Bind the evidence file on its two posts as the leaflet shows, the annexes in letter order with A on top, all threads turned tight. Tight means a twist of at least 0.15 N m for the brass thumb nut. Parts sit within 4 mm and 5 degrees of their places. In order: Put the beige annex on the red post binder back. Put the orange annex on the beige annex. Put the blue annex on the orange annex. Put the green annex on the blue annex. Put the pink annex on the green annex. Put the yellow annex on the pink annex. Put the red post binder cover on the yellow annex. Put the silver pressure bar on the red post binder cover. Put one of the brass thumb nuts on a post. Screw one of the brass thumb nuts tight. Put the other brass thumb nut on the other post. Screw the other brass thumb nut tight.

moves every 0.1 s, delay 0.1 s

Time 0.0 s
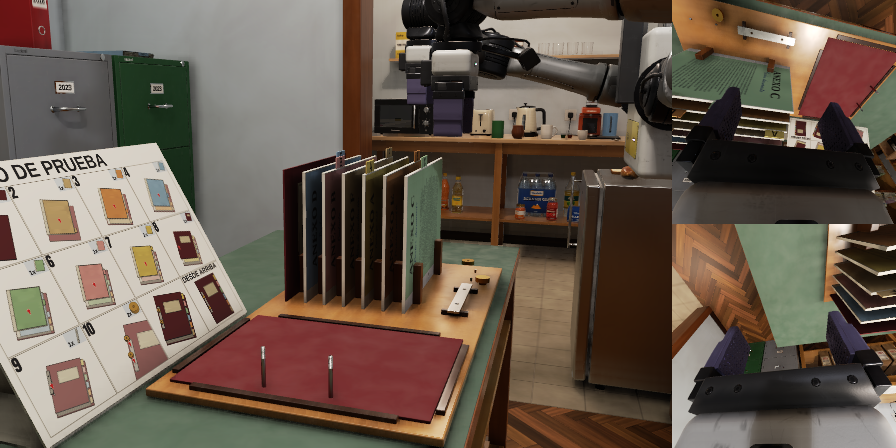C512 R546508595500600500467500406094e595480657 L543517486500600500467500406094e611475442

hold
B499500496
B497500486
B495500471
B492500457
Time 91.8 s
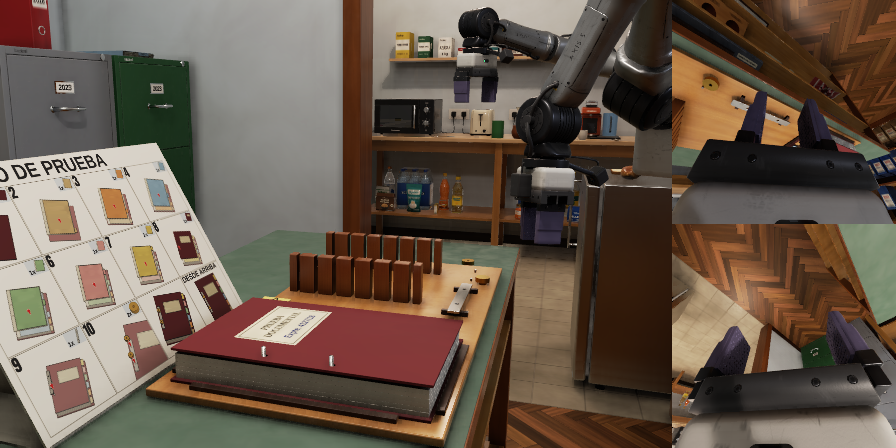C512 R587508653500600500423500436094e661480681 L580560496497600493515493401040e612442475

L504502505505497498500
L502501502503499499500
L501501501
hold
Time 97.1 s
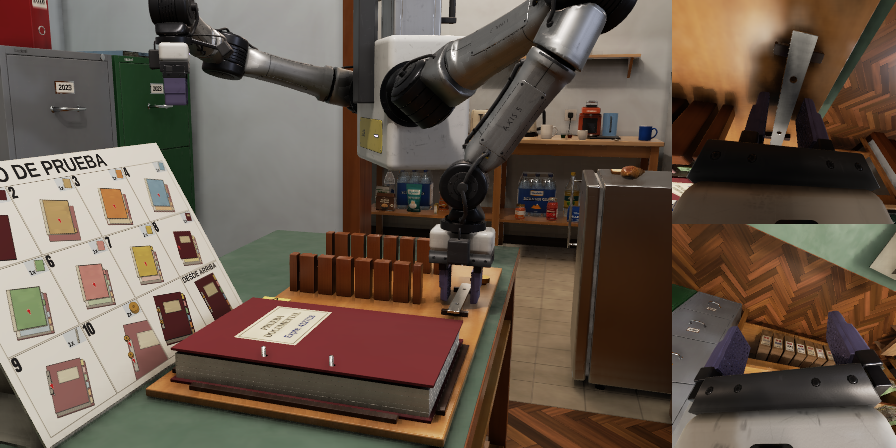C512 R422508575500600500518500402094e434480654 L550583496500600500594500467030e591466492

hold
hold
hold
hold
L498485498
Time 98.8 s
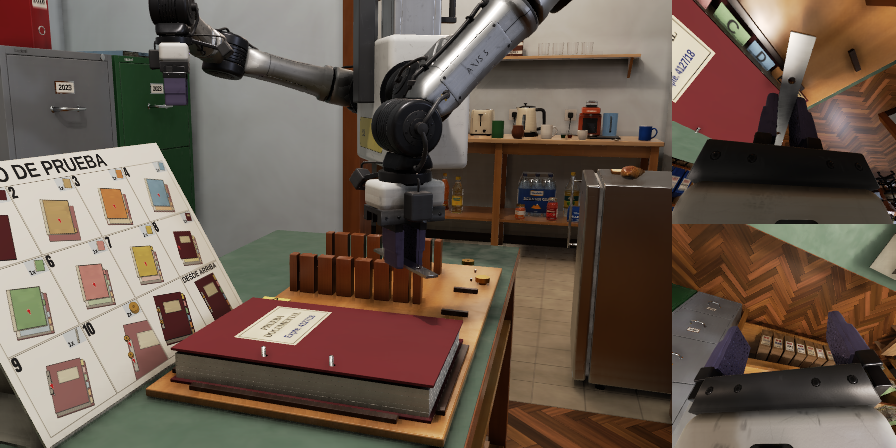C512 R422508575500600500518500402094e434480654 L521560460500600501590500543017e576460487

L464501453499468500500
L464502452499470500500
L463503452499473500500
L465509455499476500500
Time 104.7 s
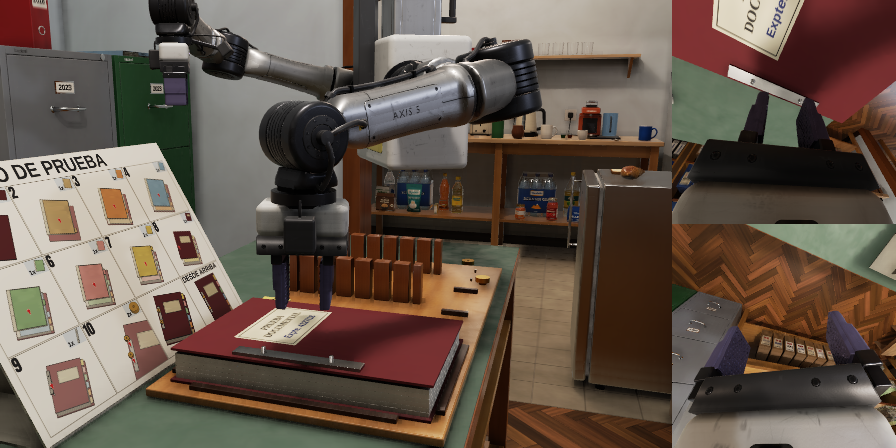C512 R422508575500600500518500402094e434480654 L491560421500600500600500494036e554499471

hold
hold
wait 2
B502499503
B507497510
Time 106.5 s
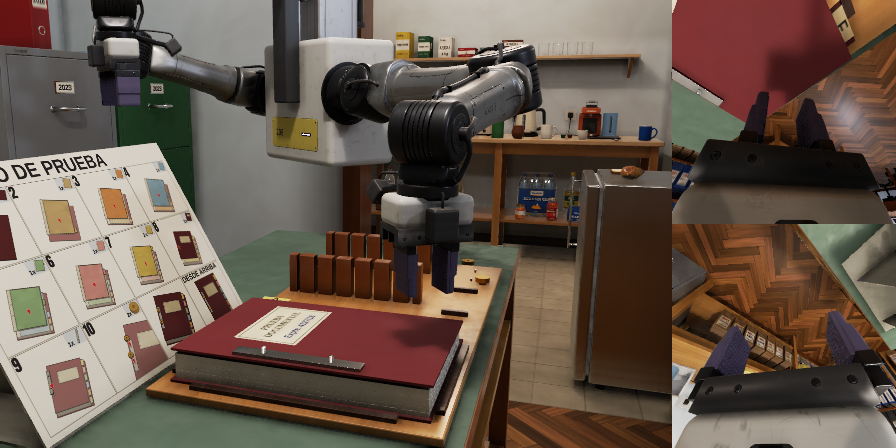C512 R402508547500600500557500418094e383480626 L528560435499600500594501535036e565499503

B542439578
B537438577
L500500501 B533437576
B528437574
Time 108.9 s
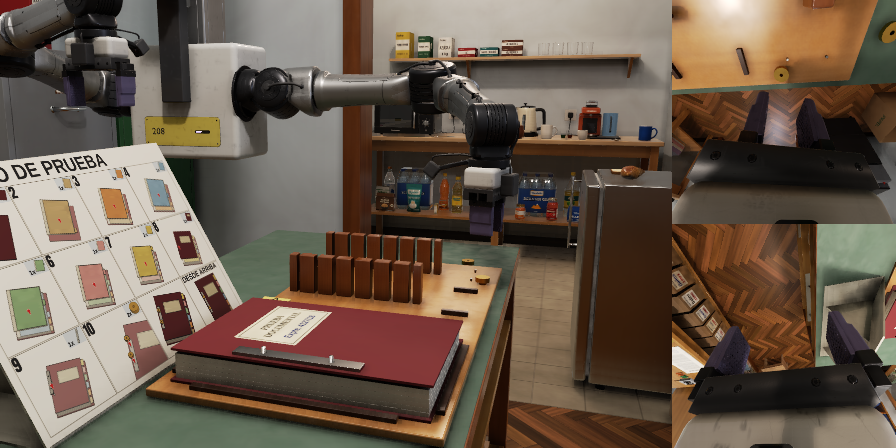C512 R397508540500600500594500467094e334480589 L565564523500600500555500583036e553500603

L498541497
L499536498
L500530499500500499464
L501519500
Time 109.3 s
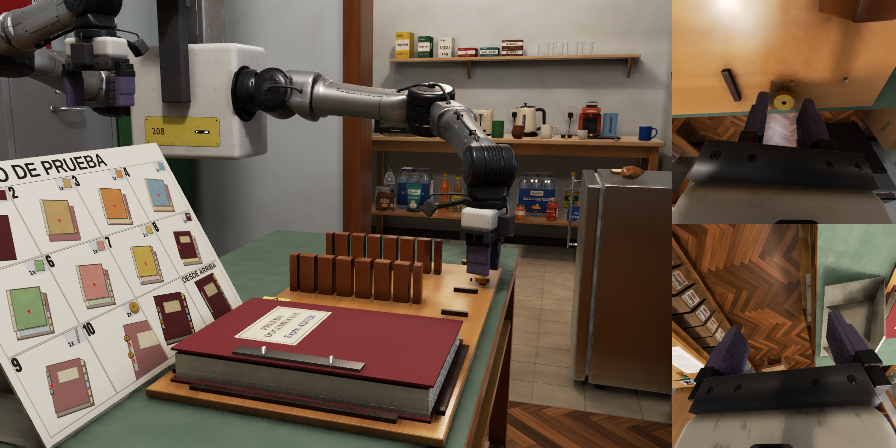C512 R397508540500600500594500467094e334480589 L564580522500600500555500583036e551511600

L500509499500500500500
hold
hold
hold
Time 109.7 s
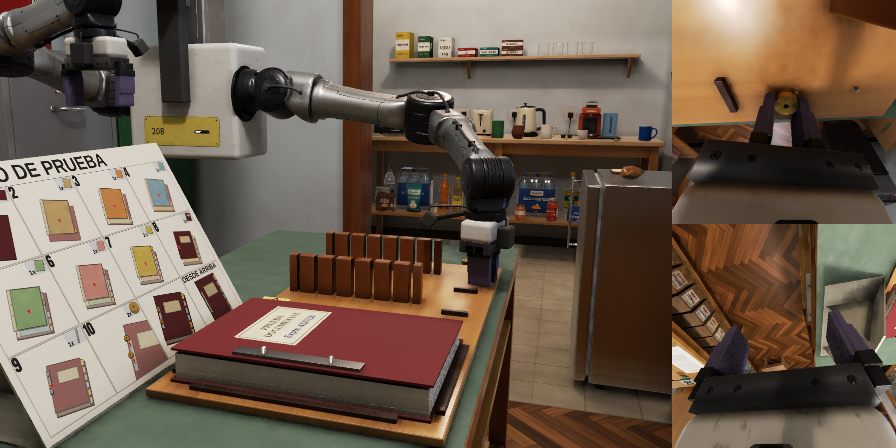C512 R397508540500600500594500467094e334480589 L564584522500600500555500583023e550515599

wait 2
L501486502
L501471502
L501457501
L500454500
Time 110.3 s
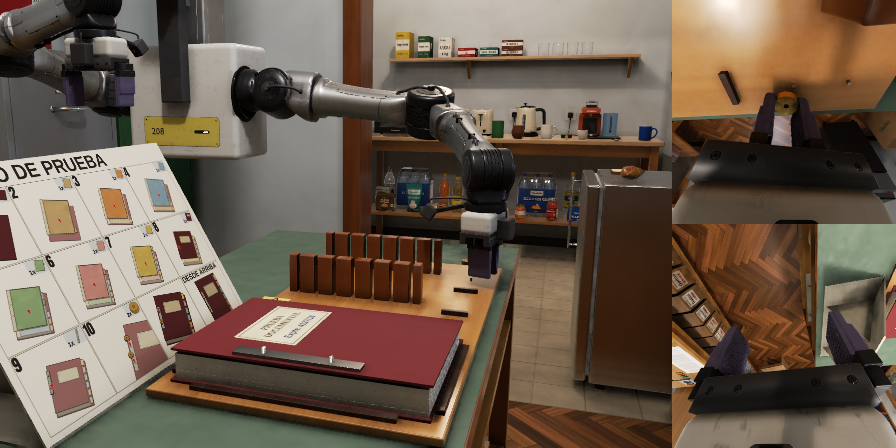C512 R397508540500600500595500467094e334480589 L564578522500600500555500583022e551511600

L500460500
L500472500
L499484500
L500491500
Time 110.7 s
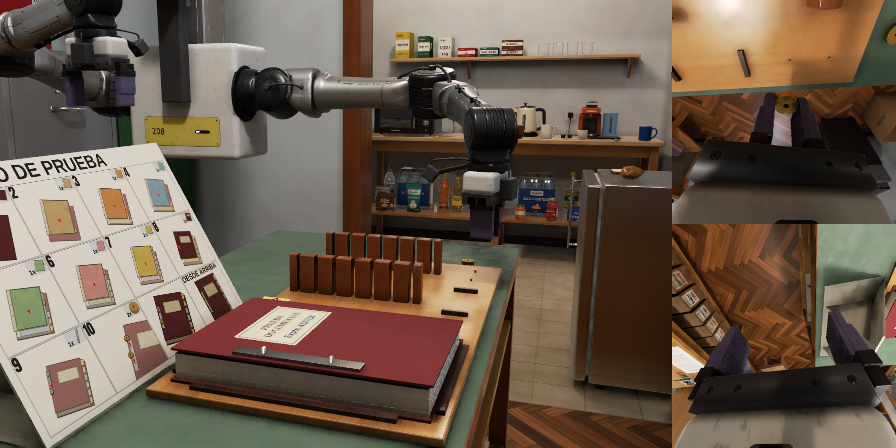C512 R397508540500600500595500467094e334480589 L565562522500600500555500583022e553502602

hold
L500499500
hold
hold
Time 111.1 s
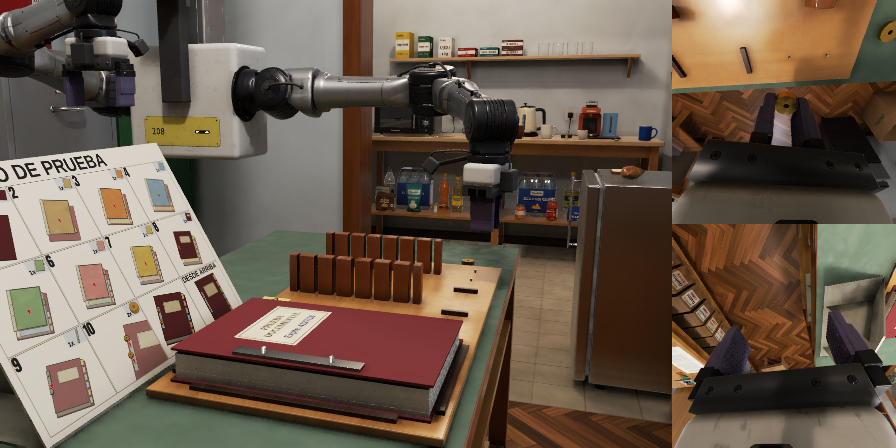C512 R397508540500600500594500467094e334480589 L564560522500600500555500583022e553501602

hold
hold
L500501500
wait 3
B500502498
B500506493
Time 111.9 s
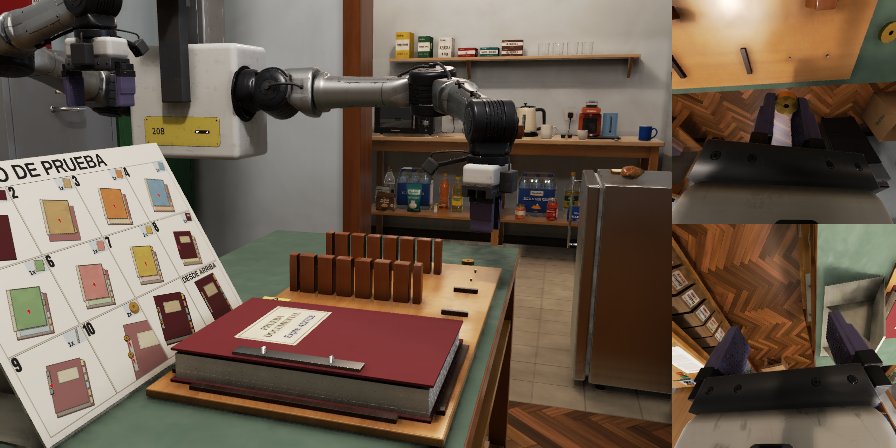C512 R397508540500600500594500467094e334480589 L564560522500600500555500583022e553501602

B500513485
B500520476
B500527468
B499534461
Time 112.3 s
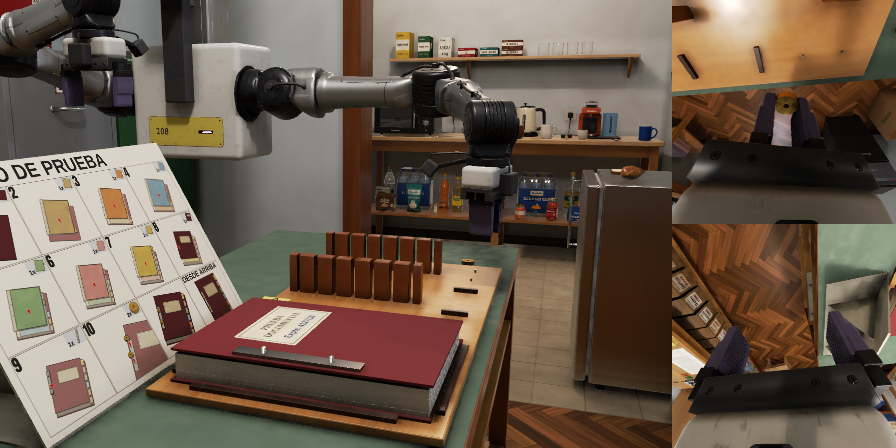C512 R396508539500600500593500463094e336480591 L563561515500600500559500581022e554501595

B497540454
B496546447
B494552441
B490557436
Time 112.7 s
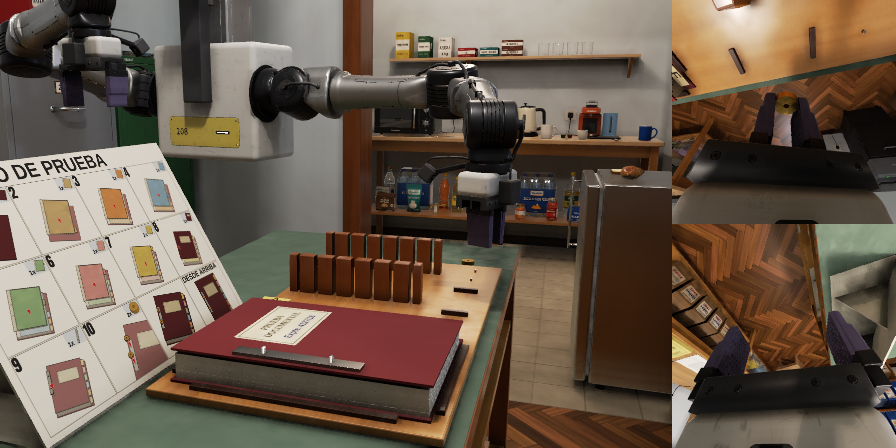C512 R395508538500600500587500452094e342480597 L557561492500600500569500573022e559502572

B486561432
B483565428
B479567426
B474568423
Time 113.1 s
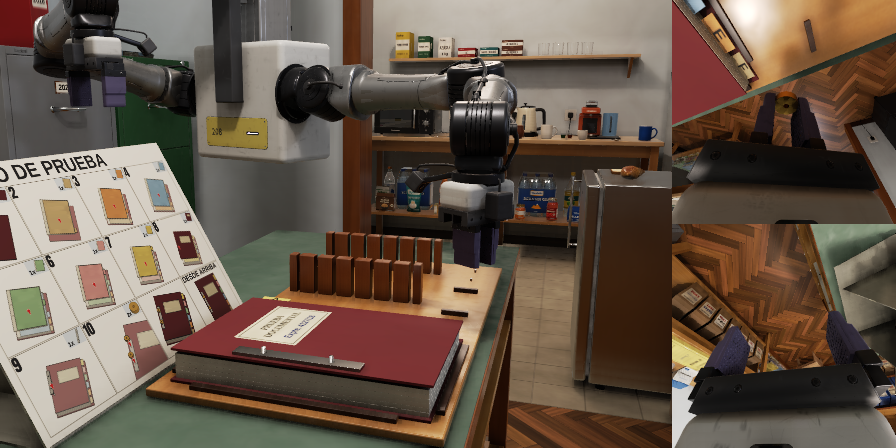C512 R396508539500600500576500435094e355480608 L546561462500600500582500558022e564502541

B470567422
B466565422
B463562423
B460558425
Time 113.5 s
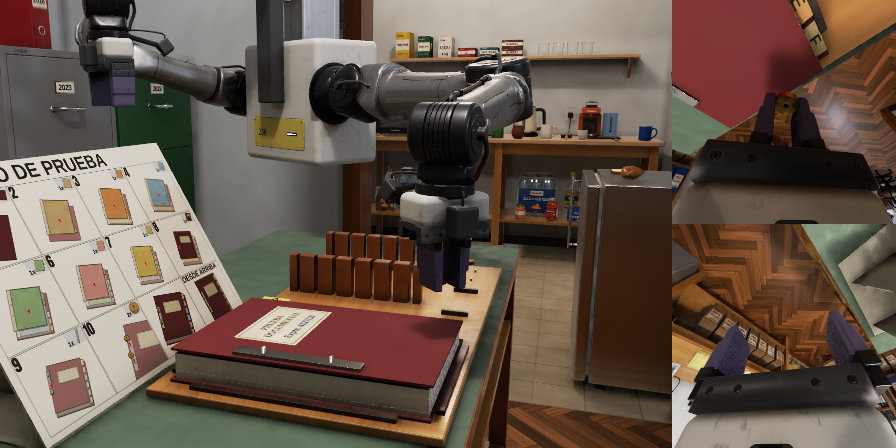C512 R401508546500600500559500420094e377480622 L530560437500600500593500537022e565502509

B459553427
B459548430
B460543434
B461537440
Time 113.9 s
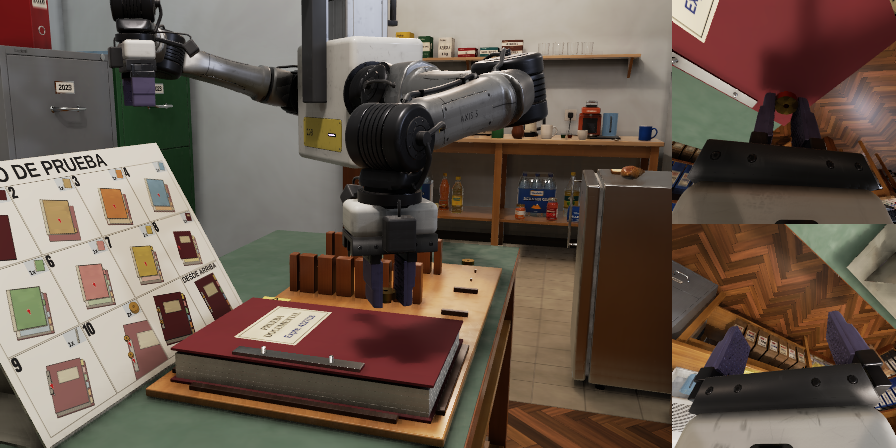C512 R410508558500600500541500409094e403480637 L512560423500600500599500517022e562502487

B464531446
B467525452
B471520458
B477516466
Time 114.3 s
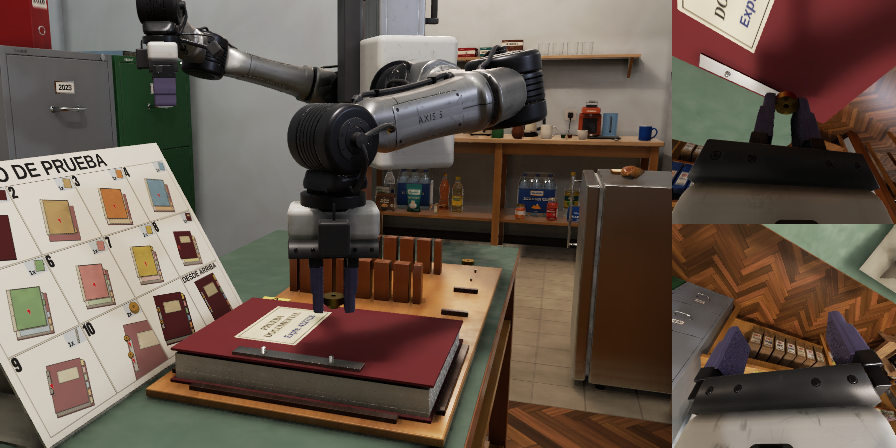C512 R419508569500600500525500403094e425480649 L497560420500600500600500500022e557502474

B482512473
B487507481
B493504490
hold
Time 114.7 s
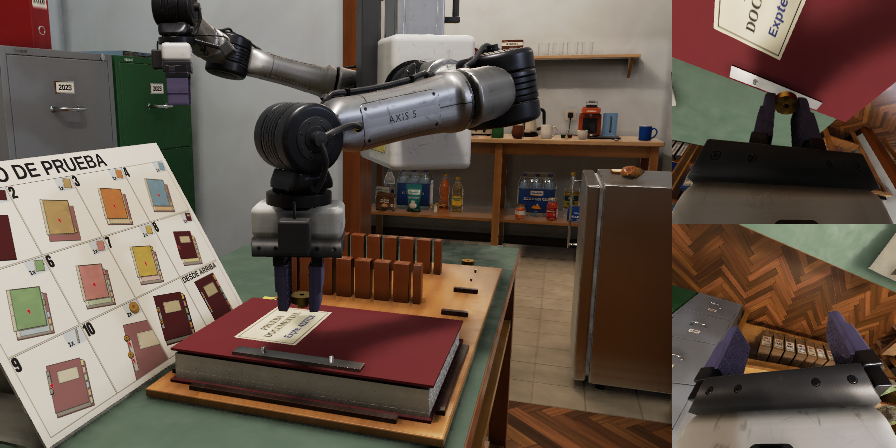C512 R424508576500600500517500401094e437480655 L489560420500600500600500492022e553501469

hold
hold
hold
hold
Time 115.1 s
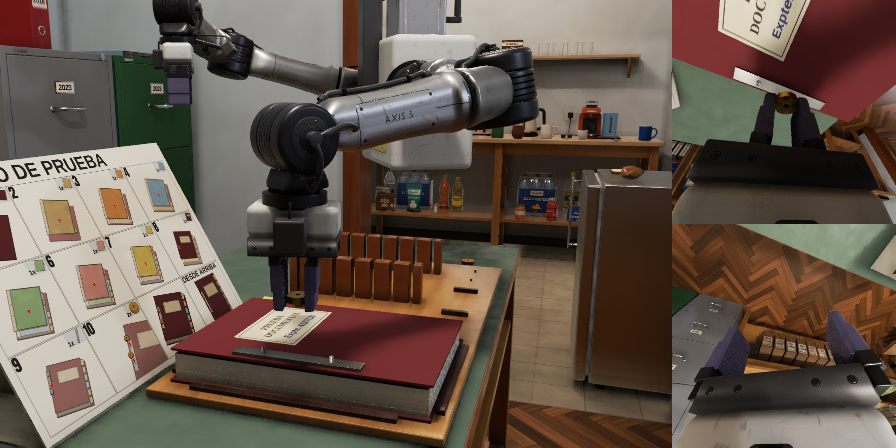C512 R424508576500600500516500401094e437480655 L489560420500600500600500491022e553501469

hold
hold
hold
L500504502498491506500
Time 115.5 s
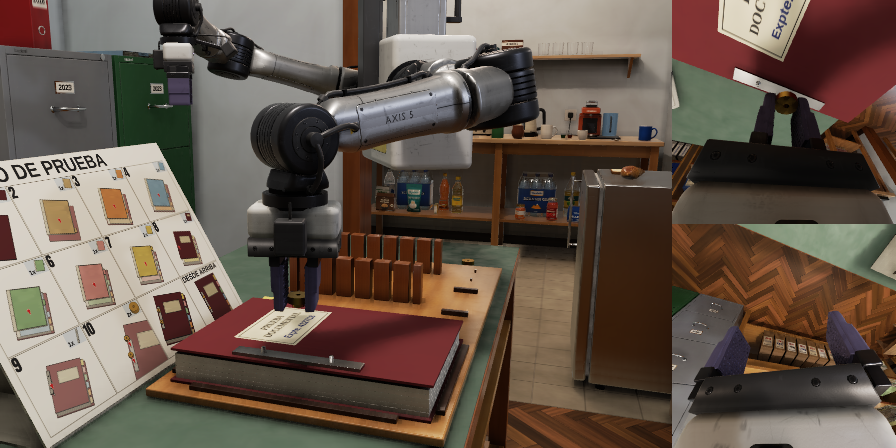C512 R424508576500600500516500401094e437480655 L489560420500600500600500491022e553501469

L499509504497482513500
L501511504496477517500
L502511504496475518500
L502511505496474519500
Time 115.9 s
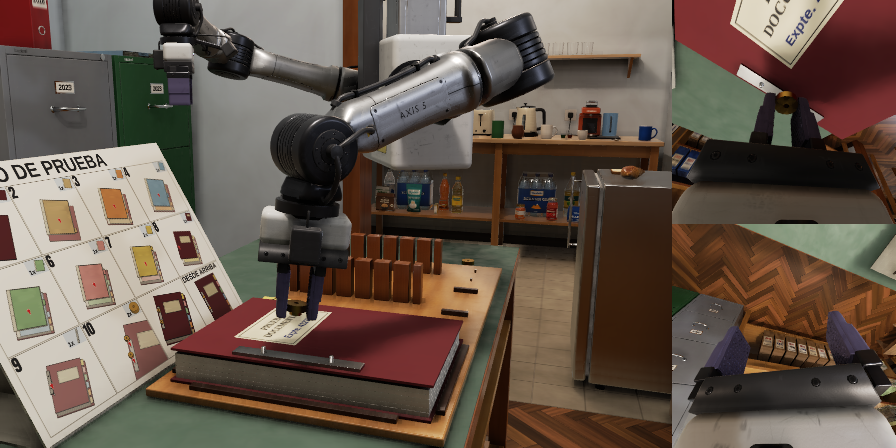C512 R424508576500600500516500401094e437480655 L489564422486599495598515512022e557490470

L502511505497475518500
L502513503498481514500
L501514501498489508500
L500511501499494504500
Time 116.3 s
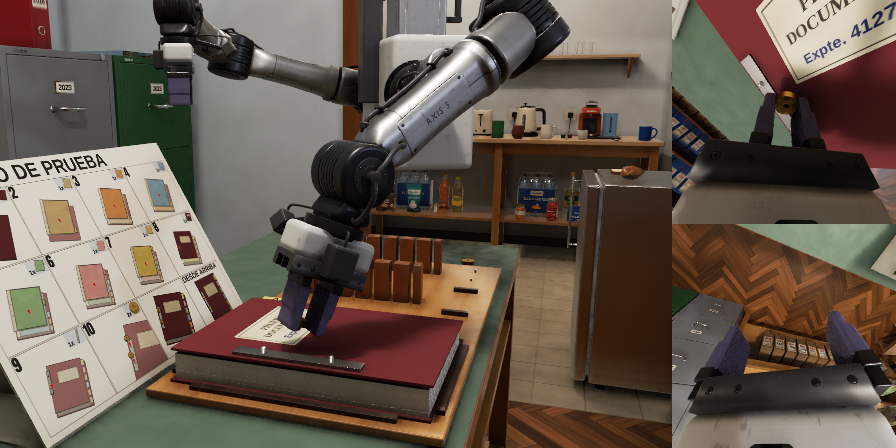C512 R424508576500600500516500401094e437480655 L489569423466592482582538542022e560482472

L500506501499497502500
hold
hold
L500500500
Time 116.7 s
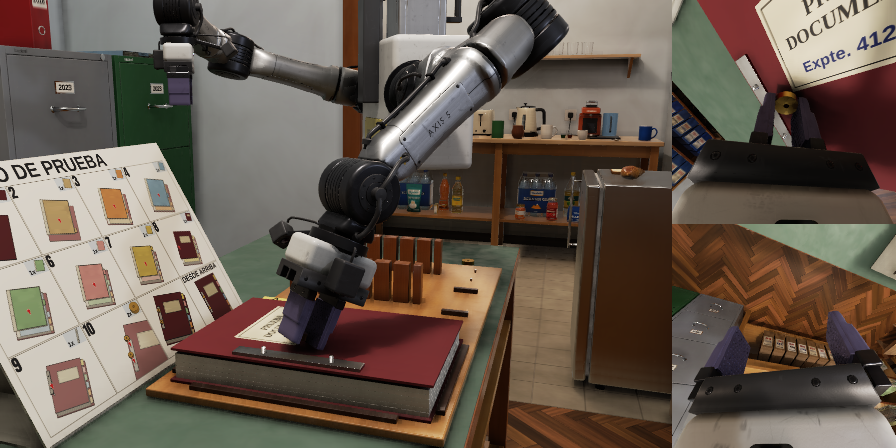C512 R424508576500600500516500401094e437480655 L489572424464591478578542546022e560482472

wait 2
L500501500
L500502500
L500502500
L500502500
L500502500
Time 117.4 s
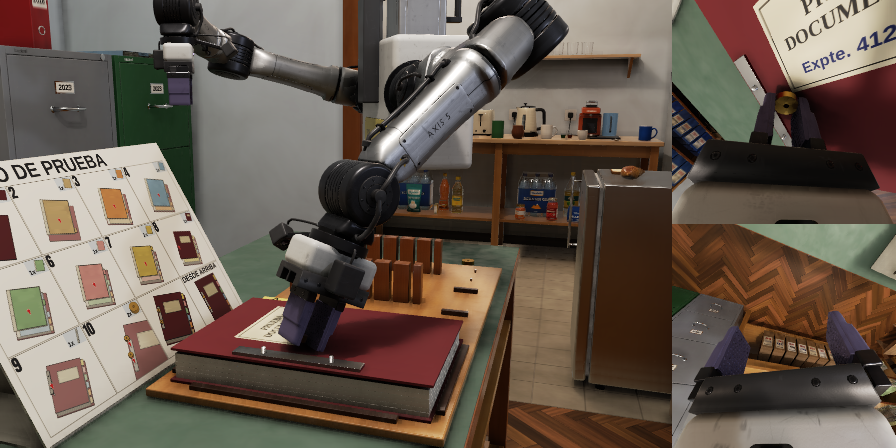C512 R424508576500600500516500401094e437480655 L489572424464591478578542546022e560482472

L500503500
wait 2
L499503499
hold
L498502499
hold
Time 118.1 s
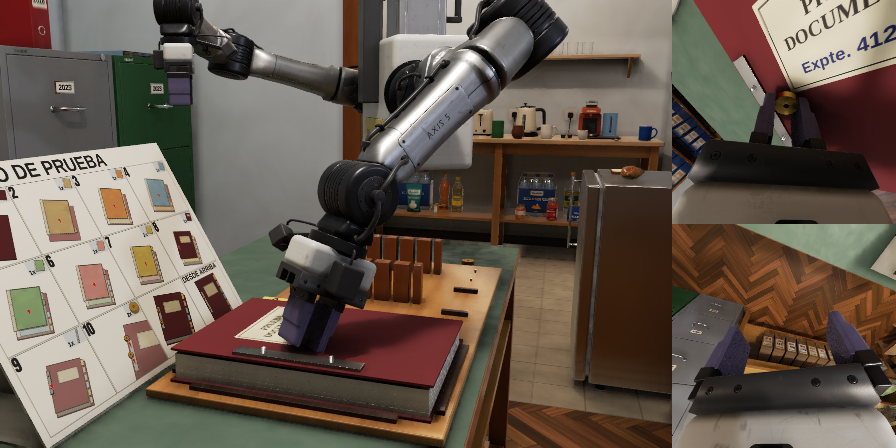C512 R424508576500600500516500401094e437480655 L489573424464591479578542546022e560483472

L498503499
hold
hold
hold
L497490499504494496500
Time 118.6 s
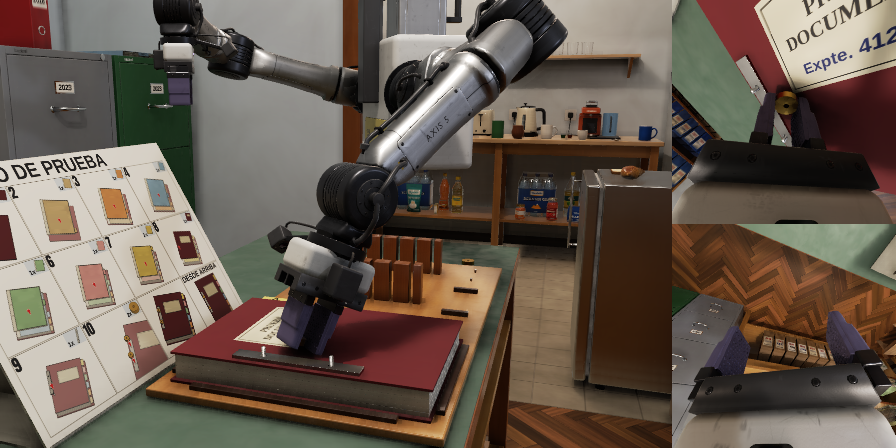C512 R424508576500600500516500401094e437480655 L489573424464591478578542546022e559483472

L494481498509488492500
L489483495511485489500
L486493494512484487500
L485499494512482487500
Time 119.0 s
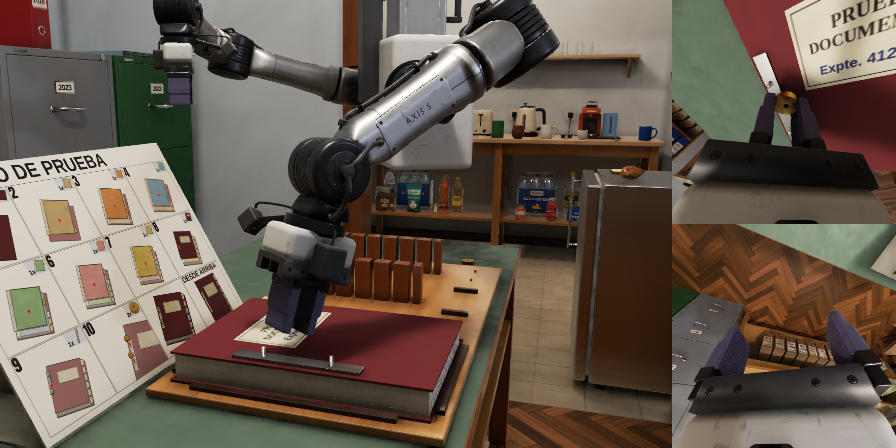C512 R424508576500600500516500401094e437480655 L486568422479597485573526563022e557485471

L487501494511483488500e482582495
L490503494510485489500
L490503498507490492500
L493502499503494495500
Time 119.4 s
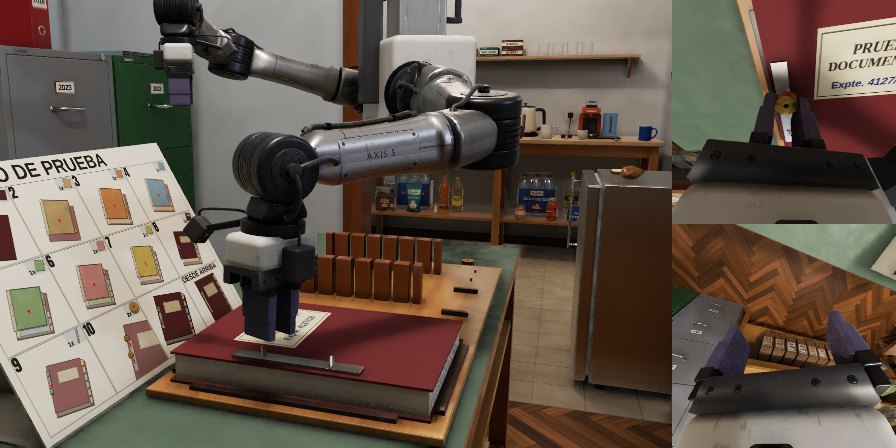C512 R424508576500600500516500401094e437480655 L481568420497600499559503581022e549514469

L496500499501498498500
hold
hold
hold
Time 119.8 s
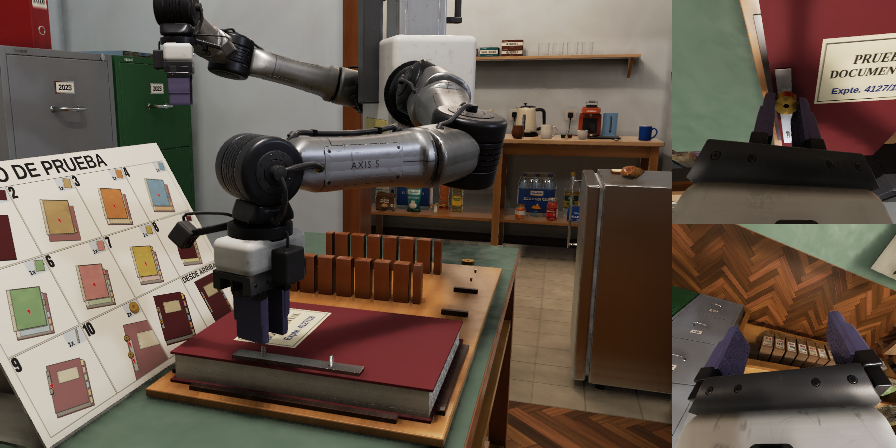C512 R424508576500600500516500401094e437480655 L479568420500600501556500583022e543520470

hold
L501500499
L503501498
L505502498
L505502497
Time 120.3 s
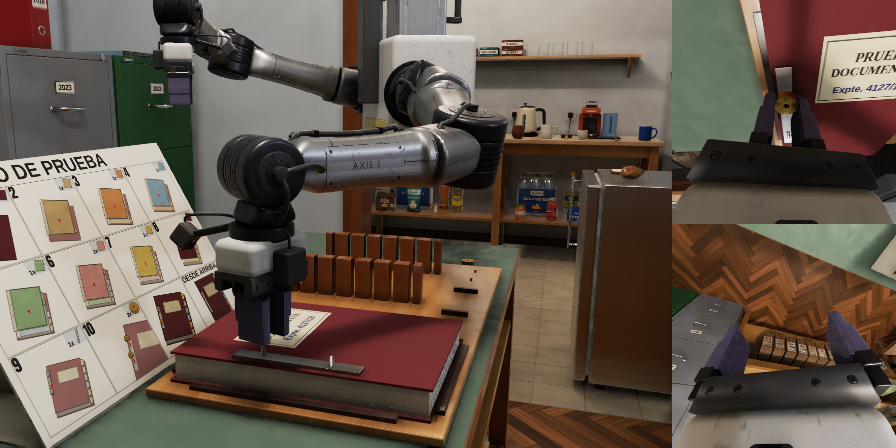C512 R424508576500600500516500401094e437480655 L480569419500600500556500583022e544520470

L505502497
L504503498
L503504499
L501504499
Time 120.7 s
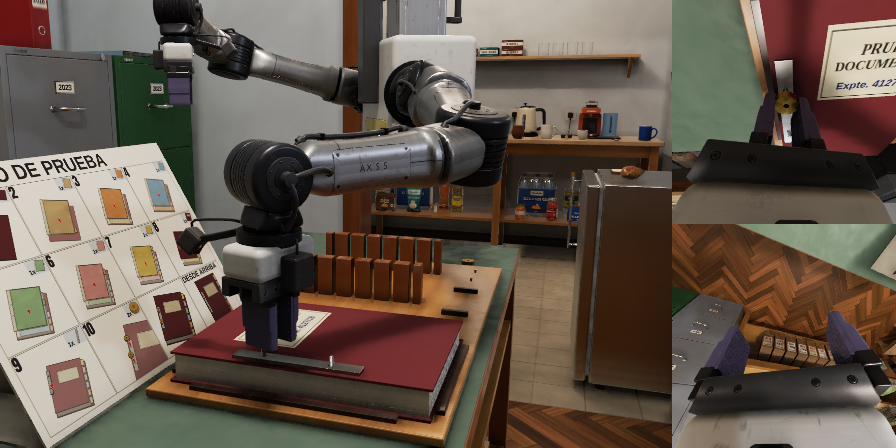C512 R424508576500600500516500401094e437480655 L482570418500600501556500583022e545520470

L500505499
L499506500
L500500500
hold
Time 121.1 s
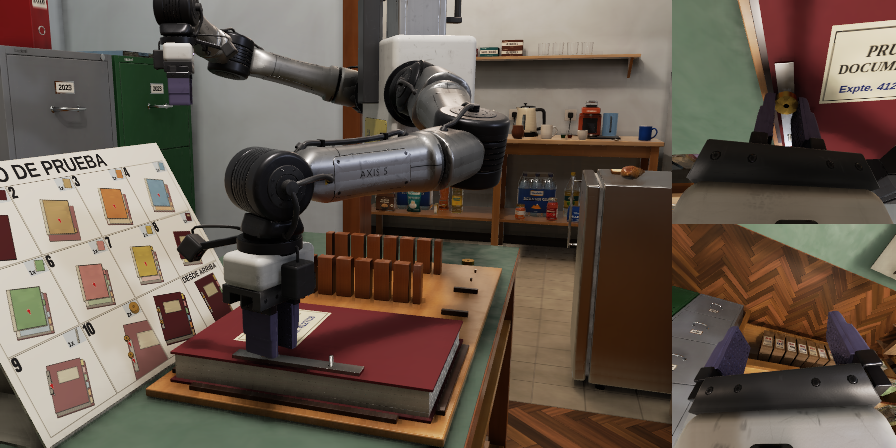C512 R424508576500600500516500401094e437480655 L482572418500600501556500583022e545521470

hold
hold
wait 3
L500498500
L500497500
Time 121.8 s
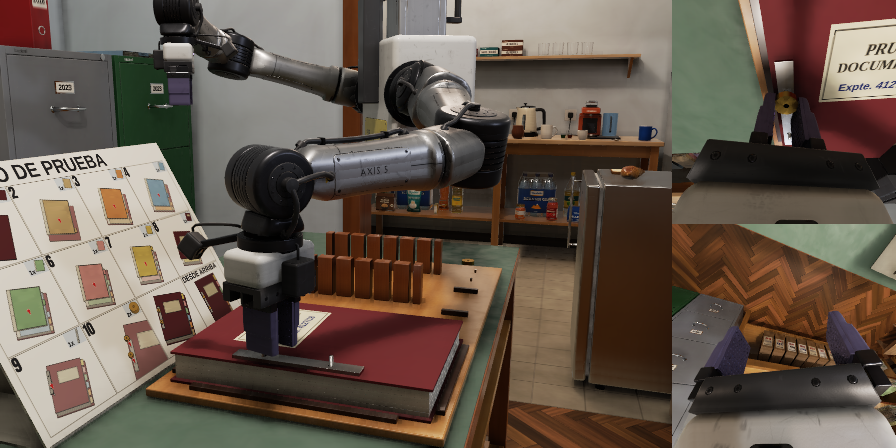C512 R424508576500600500516500401094e437480655 L482571418500600500556500583022e545520470

L500497500
hold
L501500500
L501502500
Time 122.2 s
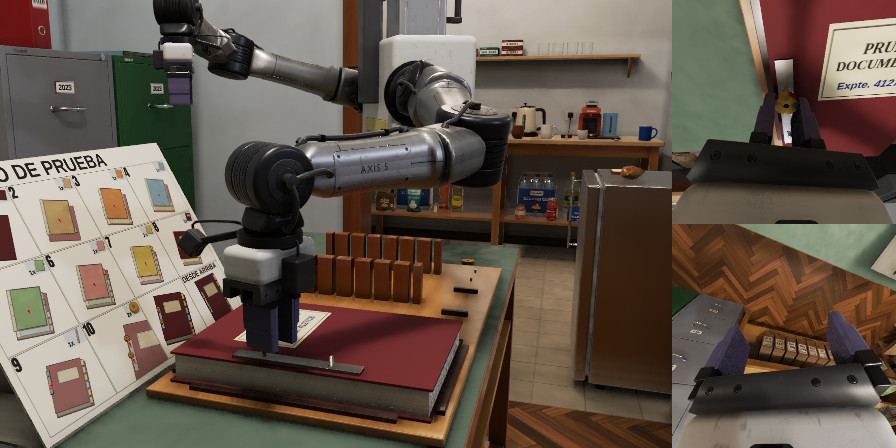C512 R424508576500600500516500401094e437480655 L482570418500600500556500583022e545520470

L500503500
L500505500
L500506500
L501507500
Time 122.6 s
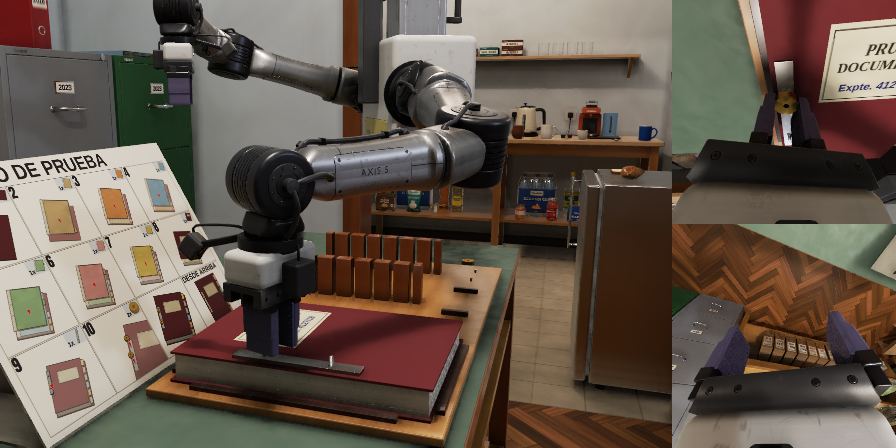C512 R424508576500600500516500401094e437480655 L482572418499600501556500583022e545520470

L501506500
L501504500
L501500500
hold
hold
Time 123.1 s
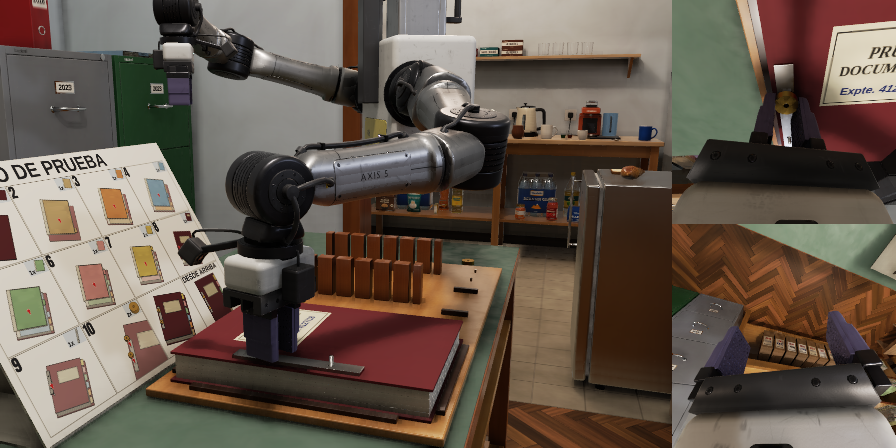C512 R424508576500600500516500401094e437480655 L482573418499600500556500583022e545521470

hold
hold
hold
L501500500500500500510
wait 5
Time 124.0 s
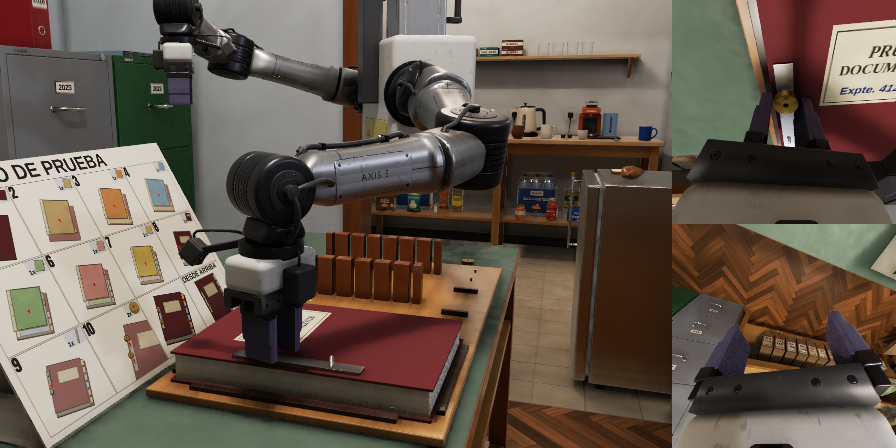C512 R424508576500600500516500401094e437480655 L482573418499600501556500583032e545521470

L498499501
L494499503
L493500504
L494501504
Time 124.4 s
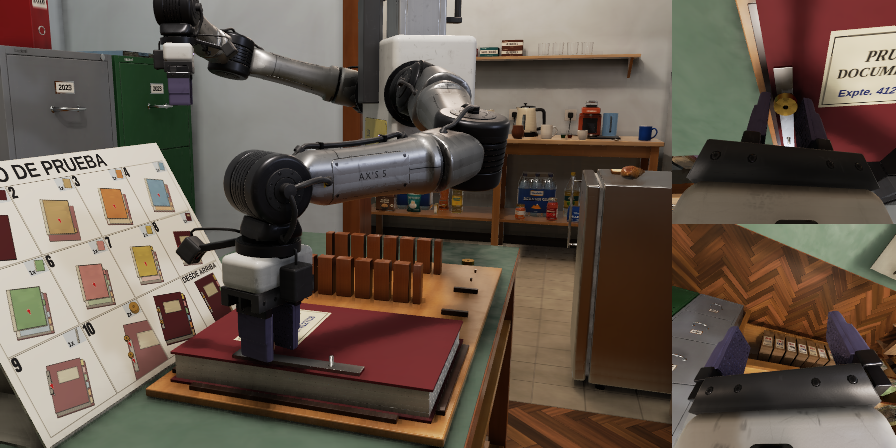C512 R424508576500600500516500401094e437480655 L481573419499600500556500583032e545521470

L497501503500500500468
L499500501
hold
hold
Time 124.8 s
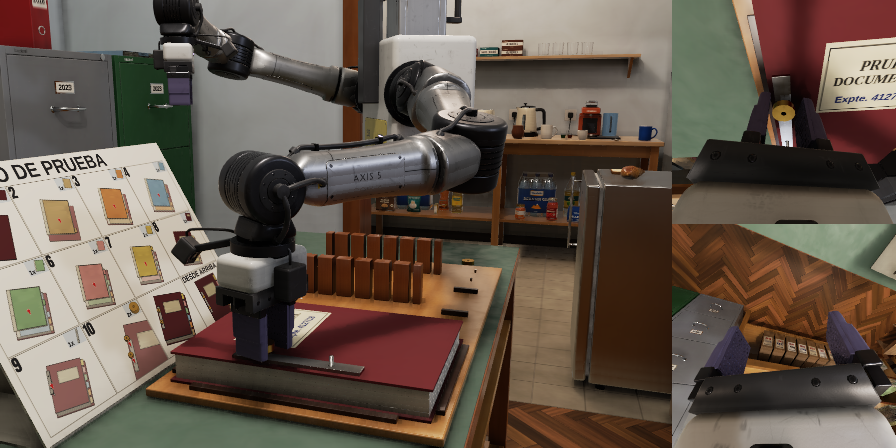C512 R424508576500600500516500401094e437480655 L480573420499600500556500583032e544522471

hold
hold
hold
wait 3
L500500500500524500500
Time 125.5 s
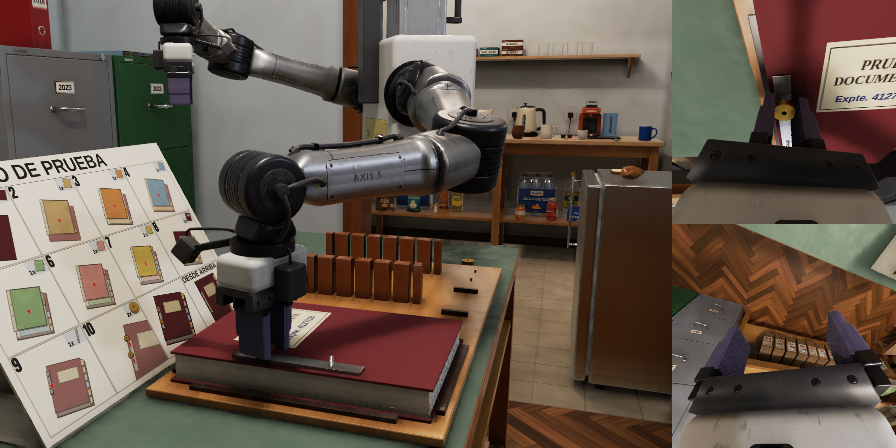C512 R424508576500600500516500401094e437480655 L480573420499600500556500583022e544522471

L500500500500549500500
L500500500500559500500
L500500501500559500500
L500500501499560500500
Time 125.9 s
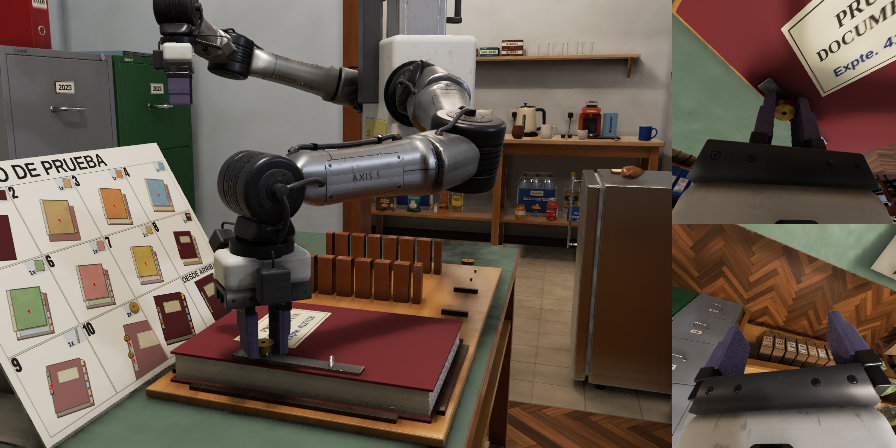C512 R424508576500600500516500401094e437480655 L480573420500600501595500530022e543522471

L500500501500561501500
L501500501500561501500
L501500501500560500500
L501500501500560500500
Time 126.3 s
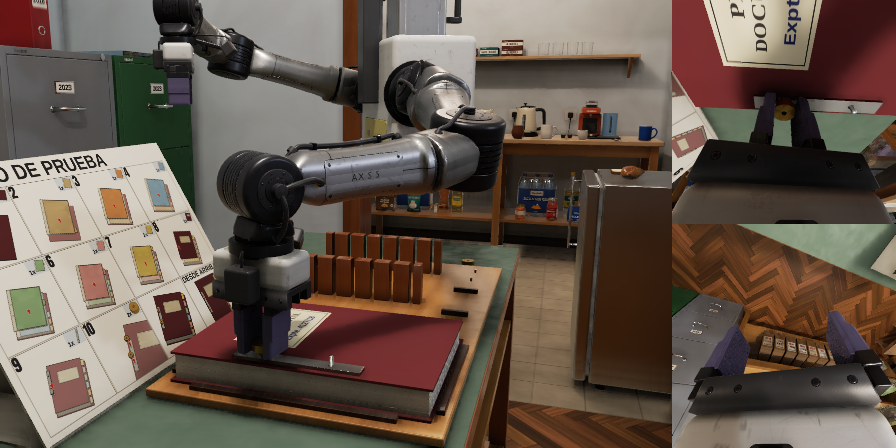C512 R424508576500600500516500401094e437480655 L479573420499600500584501445022e543521470

L501500501500560500500
L502500500500560500500
L502500500500560501500
L502500500499561501500
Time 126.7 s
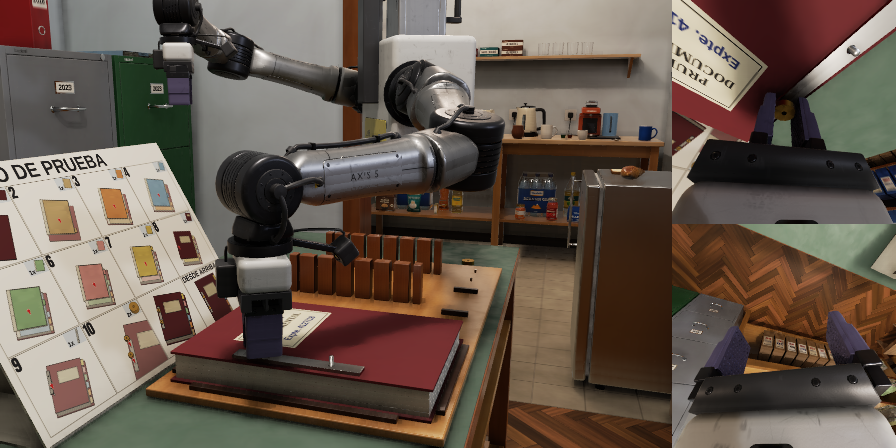C512 R424508576500600500516500401094e437480655 L479573420500600501512501401022e543521470

L502500500499561500500
L502500499499560500500
L502500499499560500500
L502500499499560500500
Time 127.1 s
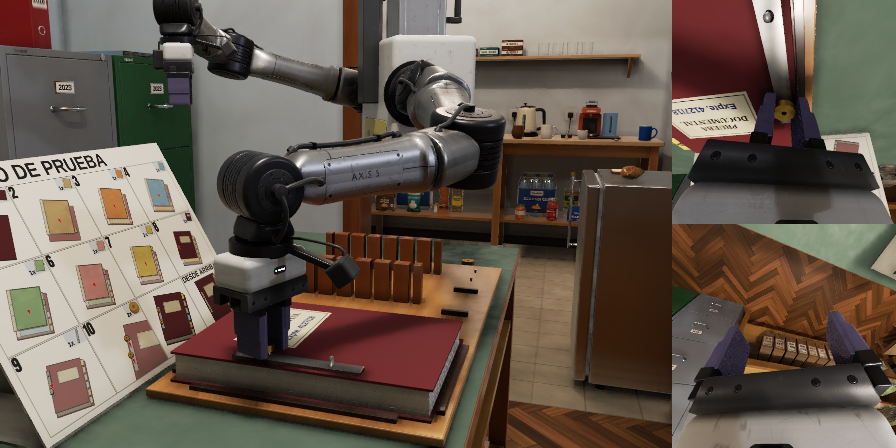C512 R424508576500600500516500401094e437480655 L479573420499600501431500428022e544521470

L501500499499560500500
L501500498499560501500
L501500498499560501510
L501500498499560501500
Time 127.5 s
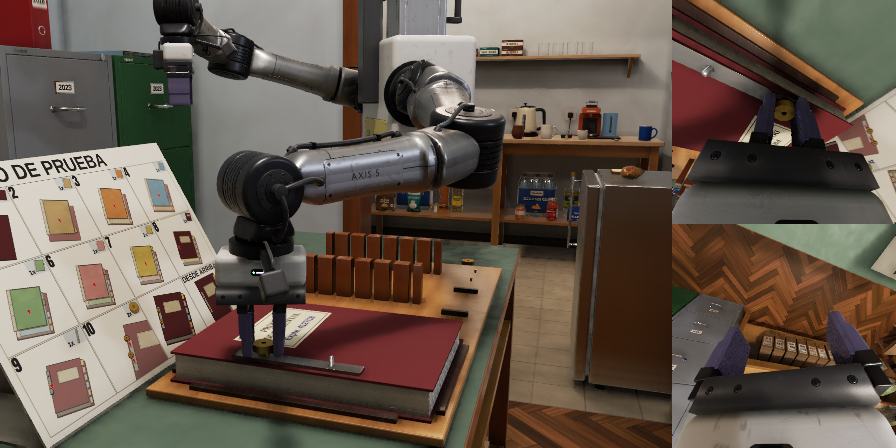C512 R424508576500600500516500401094e437480655 L479573420500600501400500508022e543520470

L501500498499552501500
L500500498499511501500e501496499
L500500499500466500500
L500499500500443500500
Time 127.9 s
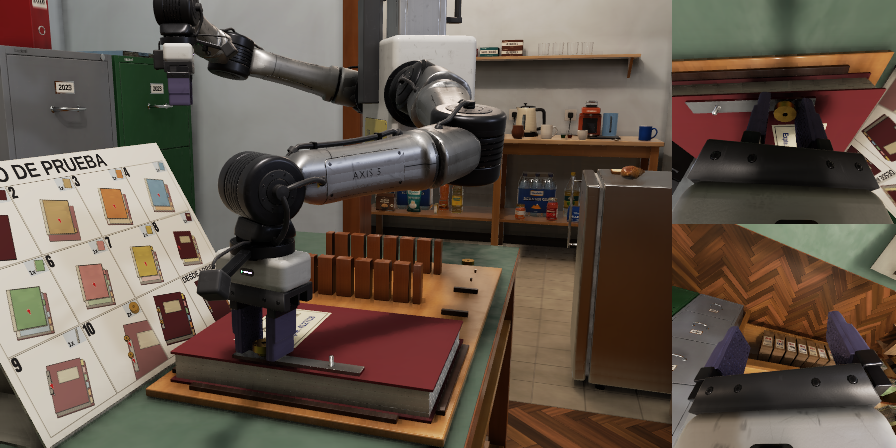C512 R424508576500600500516500401094e437480655 L480573420499600500411499546032e544519470

L500501501500439500500
L500500500500439500500
L500500500501439500500
L500500500501439500500
